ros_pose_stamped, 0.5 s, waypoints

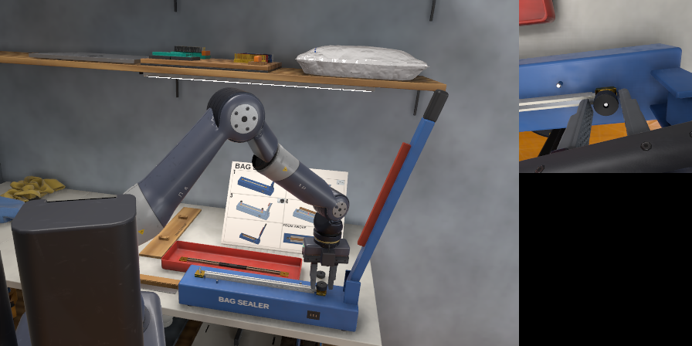R 118 -514 101, -1 0 -100, -29 -96 0, 35. Base. Camera -655 -75 685, 90 -30 -32, -30 -95 5
pose: {position: {x: 0.1181, y: -0.5142, z: 0.1007}, orientation: {x: -0.989, y: 0.149, z: 0.003, w: 0.001}}
gripper: {position: 0.0345}
base: {forward: 0.0000, left: 0.0000, turn_left: 0.000}

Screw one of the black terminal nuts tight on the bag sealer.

pose: {position: {x: 0.1184, y: -0.5145, z: 0.1007}, orientation: {x: -0.915, y: -0.404, z: 0.003, w: 0.003}}
gripper: {position: 0.0340}
base: {forward: 0.0001, left: 0.0000, turn_left: 0.000}
